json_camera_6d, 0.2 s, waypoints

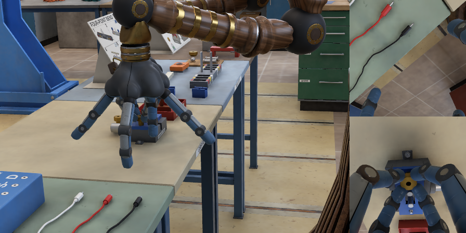R -96 -6 1672, 4 95 29, -46 -25 86, 21, tips 0 -20 179, 22 -2 178, 4 21 179, -19 3 178. L -70 57 1220, 4 96 29, 24 -29 93, 162, tips 0 91 179, 144 0 160, 0 -91 179, -146 0 158. Base. Camera 1352, -4 -96 -29
{"right": {"position": [-0.096, -0.006, 1.672], "rotation": [-0.890, 0.166, -0.425, -0.455, -0.246, 0.856], "gripper": 0.021, "thumb": [0.000, -0.020, 0.179], "index": [0.022, -0.002, 0.178], "middle": [0.004, 0.021, 0.179], "ring": [-0.019, 0.003, 0.178]}, "left": {"position": [-0.070, 0.057, 1.220], "rotation": [-0.971, -0.031, 0.239, 0.237, -0.291, 0.927], "gripper": 0.162, "thumb": [0.000, 0.091, 0.179], "index": [0.144, 0.000, 0.160], "middle": [0.000, -0.091, 0.179], "ring": [-0.146, 0.000, 0.158]}, "base": [0.000, 0.000, 0.000]}

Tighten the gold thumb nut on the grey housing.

{"right": {"position": [-0.096, -0.007, 1.671], "rotation": [-0.889, 0.167, -0.426, -0.456, -0.246, 0.855], "gripper": 0.023, "thumb": [0.000, -0.021, 0.179], "index": [0.023, -0.002, 0.178], "middle": [0.003, 0.022, 0.179], "ring": [-0.020, 0.003, 0.178]}, "left": {"position": [-0.071, 0.057, 1.220], "rotation": [-0.971, -0.031, 0.239, 0.237, -0.291, 0.927], "gripper": 0.162, "thumb": [0.000, 0.091, 0.179], "index": [0.147, 0.000, 0.156], "middle": [0.000, -0.090, 0.179], "ring": [-0.146, 0.000, 0.158]}, "base": [0.000, 0.000, 0.000]}
